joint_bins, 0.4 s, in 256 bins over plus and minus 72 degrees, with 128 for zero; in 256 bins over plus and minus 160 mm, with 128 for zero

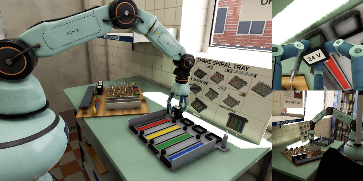R joints 11 59 65 3 51 140, 623 -119 54, 1 3 -100, -89 -45 -2, 30, tips 0 -24 145, 17 11 142, -21 15 145. Torso joints 313. Base. Camera 8 -653 451, 52 78 -35, 83 -56 0

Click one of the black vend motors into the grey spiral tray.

128 128 128 128 128 128 70 128 115 132 141 136 133 112 139 135 128 128 128 128
